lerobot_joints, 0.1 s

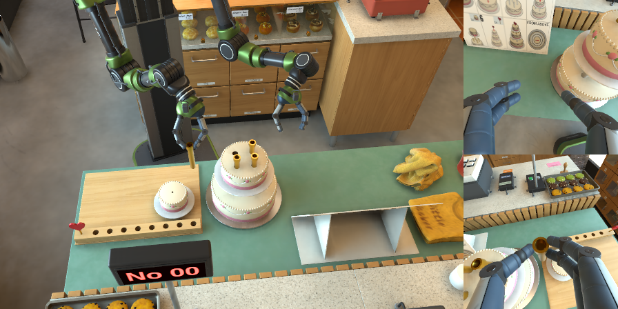R joints -23 16 112 3 -71 118, 657 -51 1151, 66 -28 -70, -39 -92 1, 16, tips 0 -18 145, 12 18 146, -12 14 147. L joints 31 13 95 58 -106 46, 602 352 1017, 65 -17 -74, -26 -97 0, 64, tips 0 41 146, 12 -40 147, -12 -40 147. Torso joints 732. Base. Camera 1521 -235 2169, -59 22 -78, 36 93 -1
{"right_j1.pos": -22.7, "right_j2.pos": 16.3, "right_j3.pos": 112.2, "right_j4.pos": 3.3, "right_j5.pos": -71.1, "right_j6.pos": 118.4, "right_grip.pos": 13, "right_thumb_x.pos": 0.0, "right_thumb_y.pos": -17.8, "right_thumb_z.pos": 145.2, "right_index_x.pos": 11.5, "right_index_y.pos": 17.7, "right_index_z.pos": 146.1, "right_middle_x.pos": -11.5, "right_middle_y.pos": 13.8, "right_middle_z.pos": 146.9, "left_j1.pos": 31.0, "left_j2.pos": 13.0, "left_j3.pos": 94.7, "left_j4.pos": 57.9, "left_j5.pos": -105.8, "left_j6.pos": 46.3, "left_grip.pos": 51, "left_thumb_x.pos": 0.0, "left_thumb_y.pos": 41.3, "left_thumb_z.pos": 145.7, "left_index_x.pos": 11.5, "left_index_y.pos": -39.7, "left_index_z.pos": 146.7, "left_middle_x.pos": -11.5, "left_middle_y.pos": -39.5, "left_middle_z.pos": 147.0, "t1.pos": 731.9, "forward.pos": 0.0, "left.pos": 0.0, "turn_left.pos": 0.0}

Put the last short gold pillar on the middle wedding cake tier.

{"right_j1.pos": -28.5, "right_j2.pos": 20.2, "right_j3.pos": 109.0, "right_j4.pos": 3.1, "right_j5.pos": -71.5, "right_j6.pos": 119.2, "right_grip.pos": 1, "right_thumb_x.pos": 0.0, "right_thumb_y.pos": -11.5, "right_thumb_z.pos": 143.1, "right_index_x.pos": 11.5, "right_index_y.pos": 13.9, "right_index_z.pos": 145.1, "right_middle_x.pos": -11.5, "right_middle_y.pos": 8.8, "right_middle_z.pos": 144.8, "left_j1.pos": 31.1, "left_j2.pos": 13.0, "left_j3.pos": 94.7, "left_j4.pos": 57.9, "left_j5.pos": -105.8, "left_j6.pos": 46.3, "left_grip.pos": 51, "left_thumb_x.pos": 0.0, "left_thumb_y.pos": 41.2, "left_thumb_z.pos": 145.7, "left_index_x.pos": 11.5, "left_index_y.pos": -39.4, "left_index_z.pos": 146.8, "left_middle_x.pos": -11.5, "left_middle_y.pos": -39.1, "left_middle_z.pos": 146.7, "t1.pos": 731.9, "forward.pos": 0.0, "left.pos": 0.0, "turn_left.pos": 0.0}
